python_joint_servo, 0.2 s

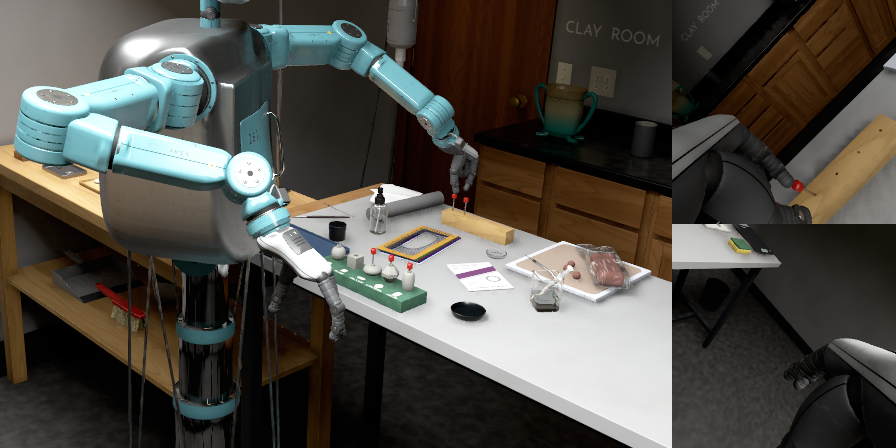R joints 77 108 -92 127 53 -52 58, 323 -504 222, 0 1 -100, 91 -42 0, 96, tips 15 -12 123, 21 106 124, 4 106 125. L joints 88 63 -118 83 50 -56 95, 497 515 119, -1 -1 -100, -61 -79 1, 12, tips 15 -28 125, 15 -66 126, 6 -44 74. Torso joints 571. Base. Camera 571 -1697 829, -16 92 -35, 98 19 4
right.servo_j([1.350, 1.889, -1.601, 2.212, 0.928, -0.909, 1.019])
right.gripper.move(0.096)
right.move_thumb(0.015, -0.012, 0.123)
right.move_index(0.021, 0.106, 0.124)
right.move_middle(0.004, 0.106, 0.125)
left.servo_j([1.543, 1.092, -2.060, 1.442, 0.874, -0.975, 1.660])
left.gripper.move(0.012)
left.move_thumb(0.015, -0.028, 0.125)
left.move_index(0.015, -0.066, 0.126)
left.move_middle(0.006, -0.044, 0.074)
torso.move(0.571)
base.move(0.000, 0.000, 0.000)

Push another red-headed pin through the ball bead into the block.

right.servo_j([1.351, 1.891, -1.598, 2.212, 0.932, -0.911, 1.016])
left.servo_j([1.537, 1.052, -2.091, 1.310, 0.928, -0.914, 1.626])
left.gripper.move(0.013)
left.move_thumb(0.015, -0.027, 0.125)
torso.move(0.570)
